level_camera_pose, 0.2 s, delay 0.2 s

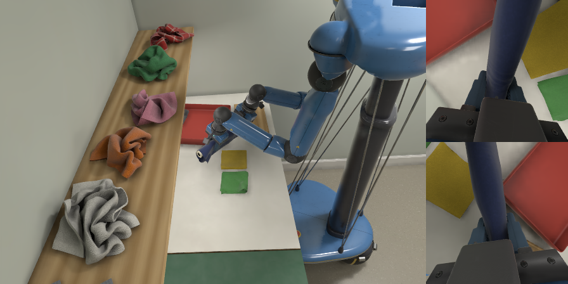R 38 983 1158, -43 90 4, -65 -34 68, 34. L -77 986 1049, -24 94 25, 65 34 -68, 36. Base. Camera 1855, -5 68 73, 100 8 0
R510746540457590504435466568034 L481747512476594525565534432036 B500500500

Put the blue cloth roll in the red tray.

R510746540457590504435466568025 L481746512476594525565534432027 B498508476
